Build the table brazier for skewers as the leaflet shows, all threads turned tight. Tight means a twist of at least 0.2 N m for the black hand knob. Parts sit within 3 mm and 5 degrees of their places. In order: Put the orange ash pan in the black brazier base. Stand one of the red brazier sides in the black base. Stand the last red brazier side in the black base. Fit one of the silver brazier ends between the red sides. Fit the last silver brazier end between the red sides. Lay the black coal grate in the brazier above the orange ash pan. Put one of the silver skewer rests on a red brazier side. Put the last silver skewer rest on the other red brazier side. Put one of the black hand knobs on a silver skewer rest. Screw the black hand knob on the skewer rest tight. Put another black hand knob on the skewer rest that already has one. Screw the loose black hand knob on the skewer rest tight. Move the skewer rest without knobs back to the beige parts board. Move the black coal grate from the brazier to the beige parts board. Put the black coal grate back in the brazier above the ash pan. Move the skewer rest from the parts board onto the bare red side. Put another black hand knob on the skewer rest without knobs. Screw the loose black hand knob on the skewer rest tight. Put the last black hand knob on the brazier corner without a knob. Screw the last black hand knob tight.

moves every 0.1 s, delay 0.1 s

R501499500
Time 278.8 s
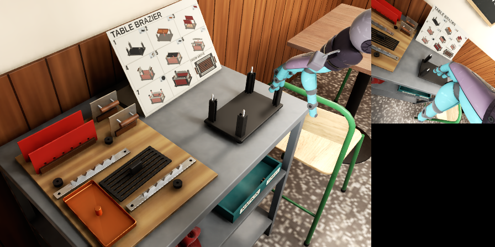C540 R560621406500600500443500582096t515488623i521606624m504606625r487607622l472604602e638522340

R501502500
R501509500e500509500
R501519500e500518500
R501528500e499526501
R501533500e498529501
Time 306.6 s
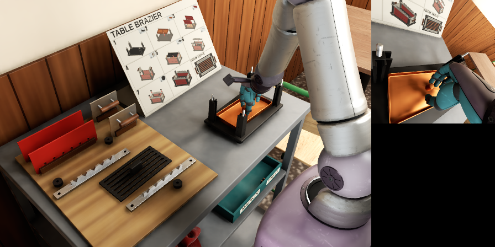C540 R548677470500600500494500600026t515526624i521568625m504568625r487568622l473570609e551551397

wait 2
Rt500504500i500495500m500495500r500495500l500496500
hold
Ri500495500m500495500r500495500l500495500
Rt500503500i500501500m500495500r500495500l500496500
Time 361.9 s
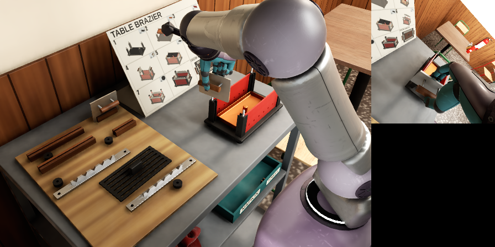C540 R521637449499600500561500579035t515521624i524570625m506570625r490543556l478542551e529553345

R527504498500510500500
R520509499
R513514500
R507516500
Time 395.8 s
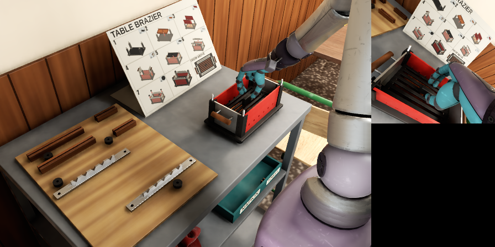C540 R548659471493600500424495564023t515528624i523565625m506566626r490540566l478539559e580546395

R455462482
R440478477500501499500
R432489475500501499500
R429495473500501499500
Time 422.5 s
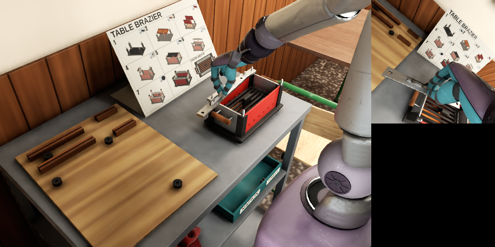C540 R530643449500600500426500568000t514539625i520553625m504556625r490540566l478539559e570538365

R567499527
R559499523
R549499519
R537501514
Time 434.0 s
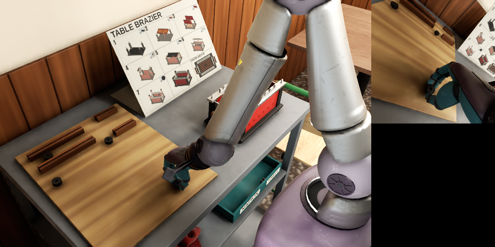C540 R494681395500600500439500579018t515529624i524563625m506562625r490542556l478542551e544548383

R502488501r499502499
R502475501
R502456501t500512497
R503442501
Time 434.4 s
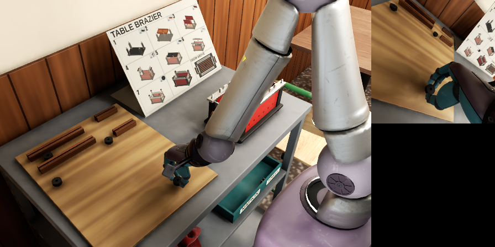C540 R494678396500600500439500579018t515529624i524563625m506562625r490543556l478542551e547546381

R505433507
R507431514499499500500t501513497i499494499m500494498
R511439526499498500500
R515449536499496500500i499493498
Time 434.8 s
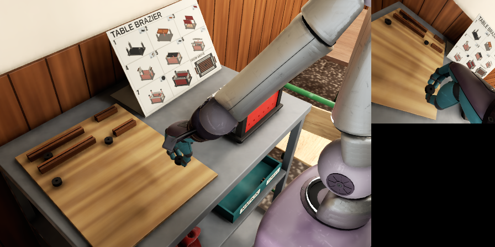C540 R495658399500600500439500579018t515530624i524564625m506562625r490543556l478542551e566538366

R520463547500495501500t501513496m500493497
R523475554500495501500
R525486559500495500500
R526493562501495500500
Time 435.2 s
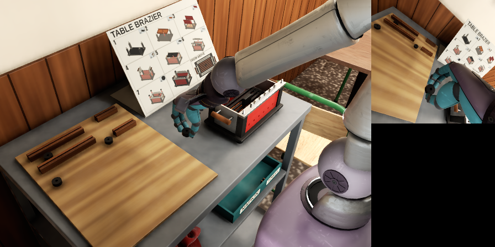C540 R502647414500600499435500576018t515529624i524563625m506562625r490543556l478542551e577537358

R527497564501495500500
R529498566501494500500e496502531
R530498569501494500500
R531499571501494500500
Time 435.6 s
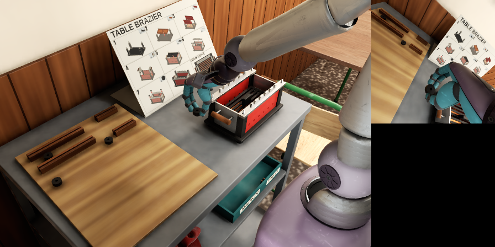C540 R509646433500600499431501573018t515529624i524563625m506562625r490543556l478542551e574538365

R532499572501494501500
R528499563500495501500
R524499551501496501500
R518501538500497500500
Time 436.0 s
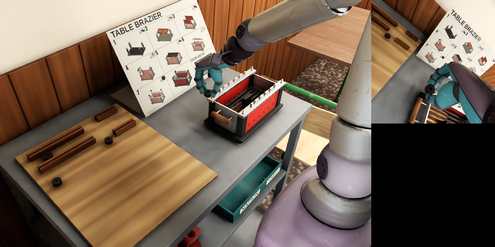C540 R516646452500600499428500569018t515529624i524563625m506562625r490543556l478542551e577539376

R513503527
R508509517
R505514509
R503512503501500500500
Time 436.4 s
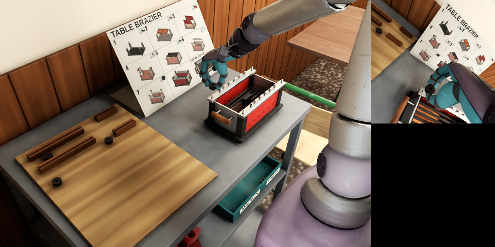C540 R520648461500600499426500568018t515529624i524563625m506562625r490543556l478542551e579542386

hold
R501503499
hold
hold
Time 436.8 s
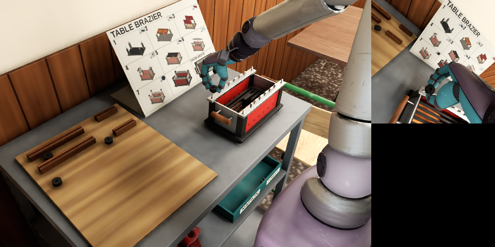C540 R520650461500600500426500568018t515529624i524563625m506562625r490543556l478542551e580543388

hold
hold
hold
R500499499
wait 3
R500501500499500500500
R499503500498500499500
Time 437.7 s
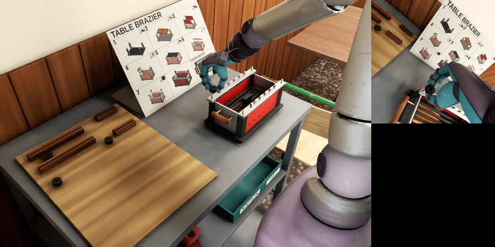C540 R520650461500600500426500568018t515529624i524563625m506562625r490543556l478542551e580543388

R499505500
R500506500
R500507499
R501507499
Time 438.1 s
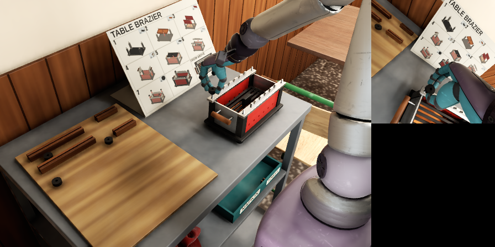C540 R520652462501600498426502568018t515529624i524563625m506562625r490543556l478542551e579543389

hold
hold
hold
R501500499
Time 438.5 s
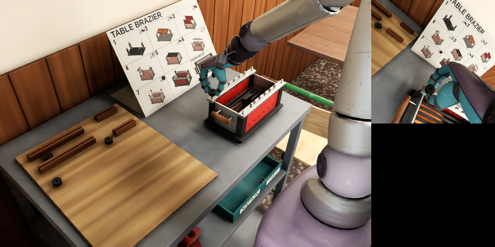C540 R520654461501600498426502568018t515529624i524563625m506562625r490543556l478542551e579544390

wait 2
R501501499501500501500t500507498i499497499m500497499
R502503499502500501500t500501500i500499500m500499500
R502504499t500498500i500502500m500502500
R502504501t500496500i500504500m500504500
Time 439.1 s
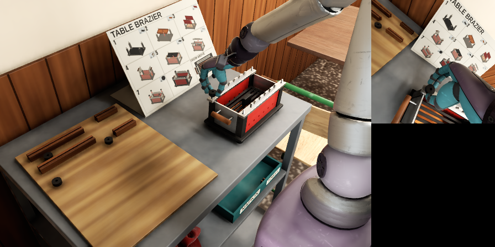C540 R520654461500600499426501568020t515528624i524564625m506563625r490543556l478542551e579544391

R507503507i500504500m500504500
R510502513m500504500
R507500518m500503500r500498504l501498502
R499499517i500501500l500499503
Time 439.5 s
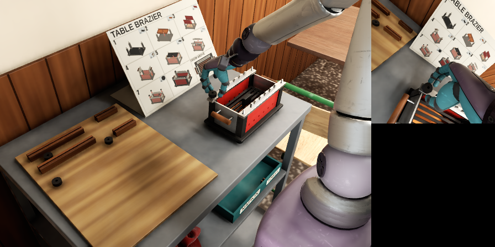C540 R522655465500600500426500568028t514525624i524568625m506568625r490543556l478542551e581545393

R491500505r500498507l501498505
R485499490r500500504l500499503
R480499479r500500504
R479499474l500500502
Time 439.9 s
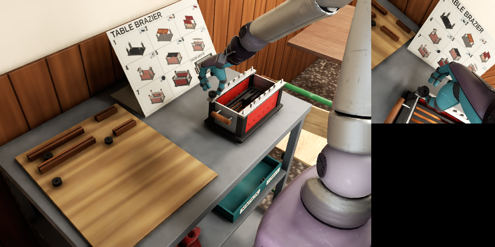C540 R519655465500600500426500568031t509523624i524569625m506569625r490541562l478540556e578545394

R488500468t506502500r500500502
R501500467t509507500r500500502
R516499485t505506500l501500502
R526499506500500501500t501502500r500499501
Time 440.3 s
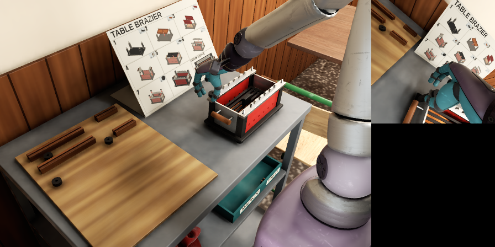C540 R517655456500600500426500568029t516525624i524569625m506569625r490541565l478540558e578543389

R531499524t499500500r500499501
R532500531m500497499l500499501
R516500530m500494498
R495500525
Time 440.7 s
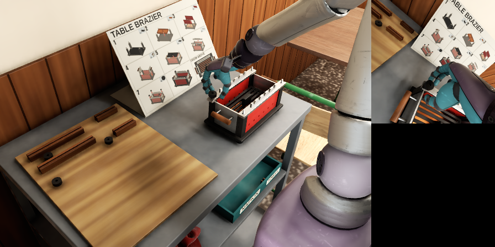C540 R525655464499600500426499568030t516525624i524571626m506569625r490540566l478539560e584545393

R480500508i499497499m500499500
R475500492i500499500m500501501
R475500480
R477499474
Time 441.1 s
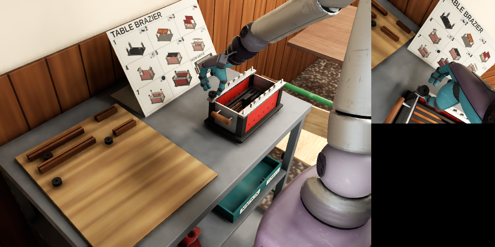C540 R519656466500600500426500568030t513524624i524569625m506569625r490540566l478539560e581546395

R487499468
R501500467t508507500
R516500485
R526500506t501501500
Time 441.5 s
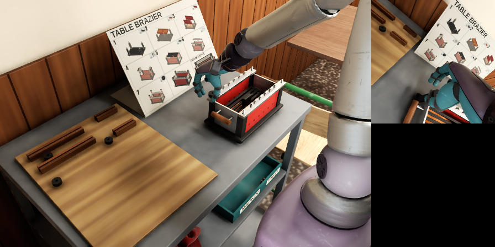C540 R517656456500600500426500567029t516525625i524568625m506569626r490540566l478539560e579543389

R531499524500500500500t499500500
R532500532m499497499
R516500530m499494498
R495500525
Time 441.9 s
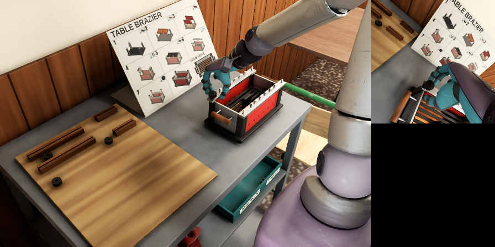C540 R524656462500600500426499567031t516525625i525573626m506570626r490540566l478539560e583544392

R480500508i499497499
R475500492
R475499480m500501500
R478499474i500501500
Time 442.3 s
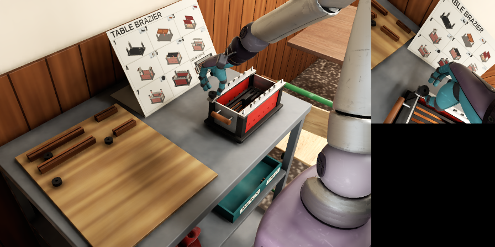C540 R519656465500600500426500568031t510523624i524568625m506568625r490540566l478539560e580546394

R487499468
R501500467t508507499
R516500485
R526500506t501501499
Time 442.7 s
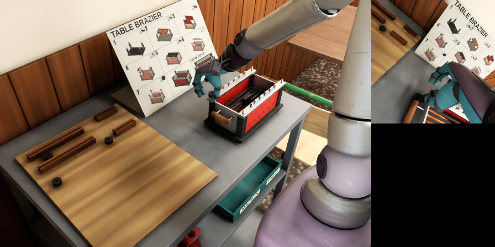C540 R516656457500600500426500567029t516525624i524569625m506569625r490540566l478539560e578544391

R531499524t499499500
R532500531m500497500
R516500530m499494499
R495500525i499495500
